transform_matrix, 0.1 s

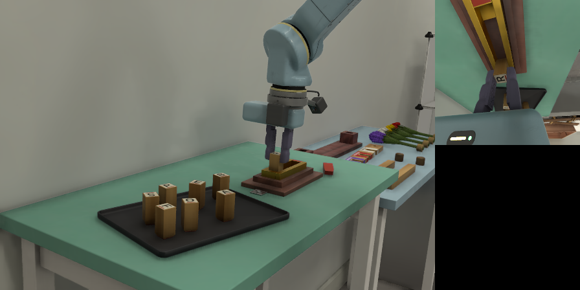R 548 -169 59, 2 1 -100, -100 -1 -2, 18. Camera 159 601 268, 55 -80 -22, -82 -57 5
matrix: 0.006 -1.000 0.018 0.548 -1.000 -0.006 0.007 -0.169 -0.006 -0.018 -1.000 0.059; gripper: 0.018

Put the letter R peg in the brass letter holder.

matrix: 0.006 -1.000 0.018 0.547 -1.000 -0.006 0.006 -0.168 -0.006 -0.018 -1.000 0.049; gripper: 0.000
